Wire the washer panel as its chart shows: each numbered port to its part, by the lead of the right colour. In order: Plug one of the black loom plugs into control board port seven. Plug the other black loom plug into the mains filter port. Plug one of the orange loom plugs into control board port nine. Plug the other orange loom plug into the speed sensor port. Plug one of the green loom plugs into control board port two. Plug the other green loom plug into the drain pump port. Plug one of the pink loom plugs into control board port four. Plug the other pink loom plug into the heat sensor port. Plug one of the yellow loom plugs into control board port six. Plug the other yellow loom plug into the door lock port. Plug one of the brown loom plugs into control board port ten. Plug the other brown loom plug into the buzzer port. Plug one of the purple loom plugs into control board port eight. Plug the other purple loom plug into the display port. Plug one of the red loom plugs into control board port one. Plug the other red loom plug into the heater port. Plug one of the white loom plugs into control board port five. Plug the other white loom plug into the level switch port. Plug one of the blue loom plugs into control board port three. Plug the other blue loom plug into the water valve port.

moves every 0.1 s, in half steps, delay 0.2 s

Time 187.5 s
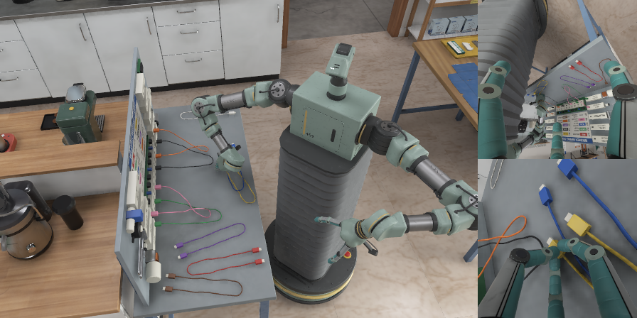C548 R462872577467571562534571438005t500496641i514501645m486503645e449786585 L571804429459585534479527406142t500582647i571459647m429459647e665752420

Rt500513492
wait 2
R499488502
R495472506t500512492m531487476
R489448512t500511493i469489478m531487477
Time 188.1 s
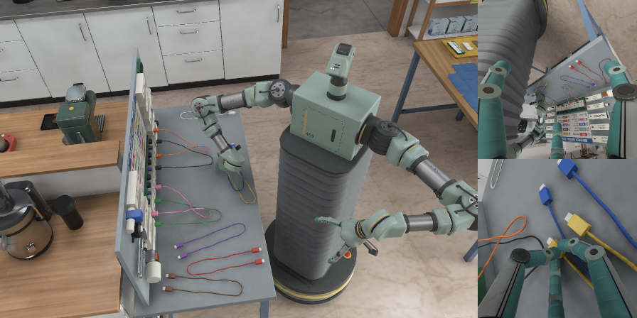C548 R462872577467571562534571438005t500497640i514501645m486503646e449786585 L571804429459585533479527406142t500582647i571459647m429459647e665752420

R483426520498500499500
R473408535495500497500t500510494i470490479m530487478
R465396550493500496500m530488479
R460394562488498493500
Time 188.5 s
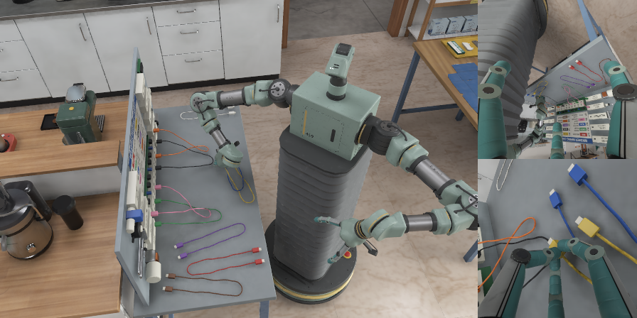C548 R459862579467572562534570437004t500498640i514501645m486503646e448777593 L571804429459585534479527406142t500582647i571459647m429459647e665752420

R458396567485494492500
R456396570482490489500t500509494i471491480m529488479
R456396568479484487500i471491481m529488480
R456392563479480485500t500508495
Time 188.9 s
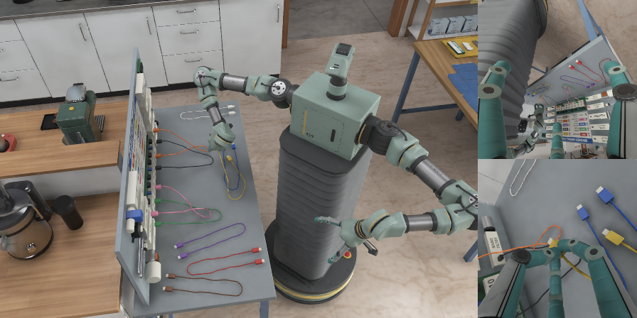C548 R452844589470578555539563432004t500498640i514501645m486503646e458757617 L571804429459585533479527406142t500582647i571459647m429459647e665752420

R459388556477476486500e636434618
R465382542479476485500e624458592
R470378526481476485500e599472564
R476374505486476488500e563474535
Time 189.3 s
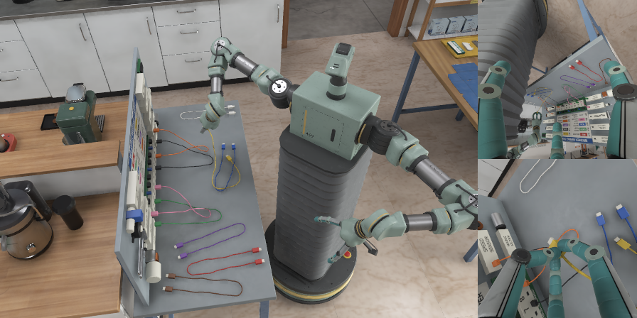C548 R444825600471587540552549430004t500498641i514501645m486503646e481744640 L571804429459585533479527406142t500582647i571459647m429459647e665752420

R484374488491476490500i472492482m528489481e531470512
R491376471496478495500e505464496
R498378459502480499500e487456485
R506382450506482505500e475448474
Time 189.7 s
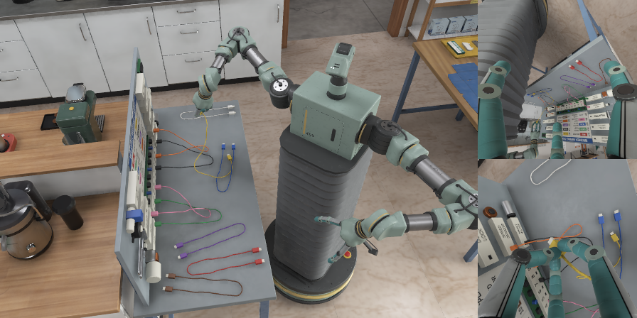C548 R440803600473592528565539434004t500498641i514501645m486503646e490738644 L571804429459585533479527406142t500582647i571459647m429459647e665752420

R510386445507482508500e471444467
R512388444510482512500
R514388443510484514500
R515392445510484514500
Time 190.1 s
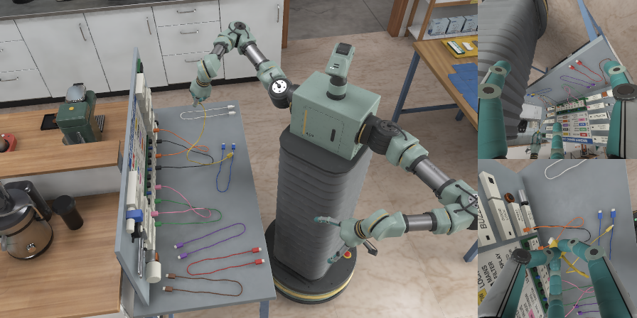C548 R440782591467591527571542443004t500498641i514501645m486503646e486728639 L571804429459585533479527406142t500582647i571459647m429459647e665752420

R514396450508486514500e491422455
R512404457508488512500e498428459
R512408463508490512500e505432463
R510414470505490511500e515436466
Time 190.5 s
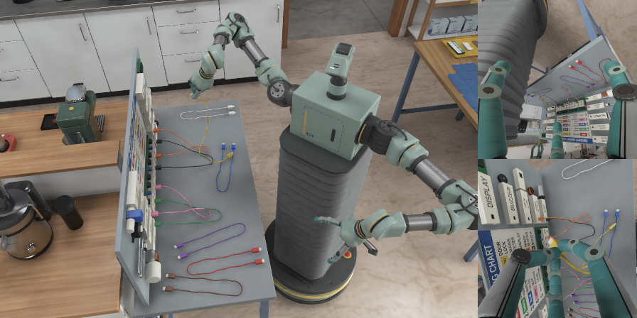C548 R442762581457585529572552453004t500498640i514501645m486503646e485714632 L571804429459585533479527406142t500582647i571459647m429459647e665752420

R510418476505492509500e520440471
R507422481502496508500e524446474
R506428486502498508500e522452475
R505432488
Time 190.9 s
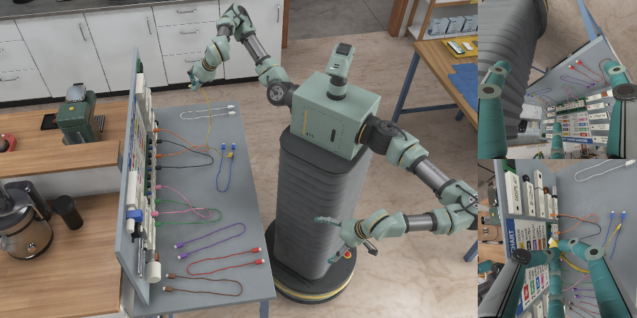C548 R444747575450581530570558459004t500498640i514501645m486503646e489702626 L571804429459585533479527406142t500582647i571459647m429459647e665752420

R504436493501500504500
R503440495501500504500
R502446499
R502448499
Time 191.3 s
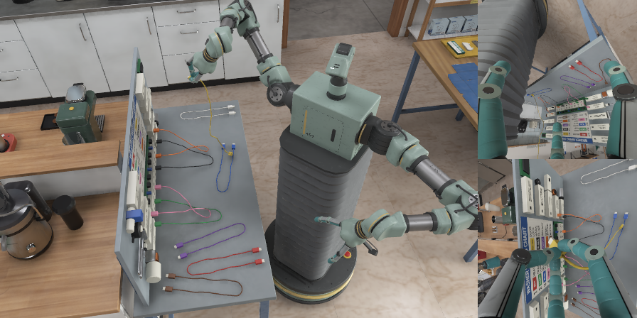C548 R444735573447579530569561460004t500498640i514501645m486504646e493695623 L571804429459585533479527406142t500582647i571459647m429459647e665752420

R502454501
R502468501
Rt500507496
hold
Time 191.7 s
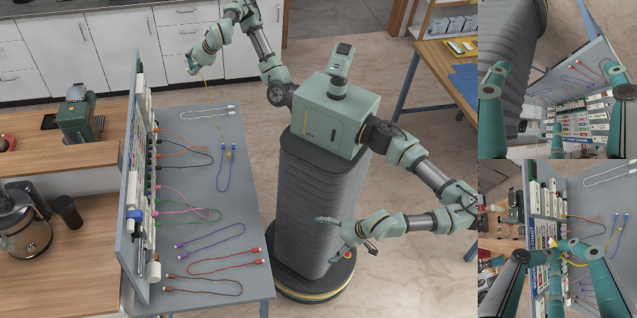C548 R444726572447579530568562460004t500498640i514501645m486504646e497691621 L571804429459585533479527406142t500582647i571459647m429459647e665752420

hold
hold
hold
hold
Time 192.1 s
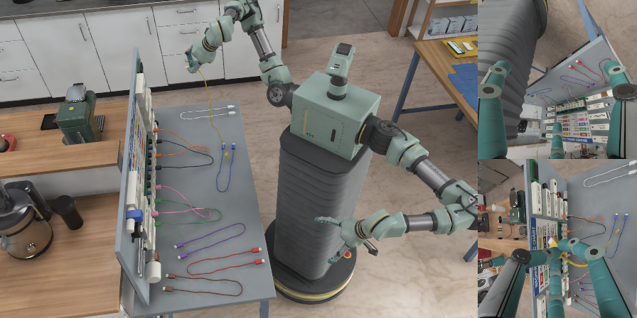C548 R444725572446579531568562461005t500498641i514501645m486503646e497691621 L571804429459585533479527406142t500582647i571459647m429459647e665752420

Ri472493482
hold
hold
hold
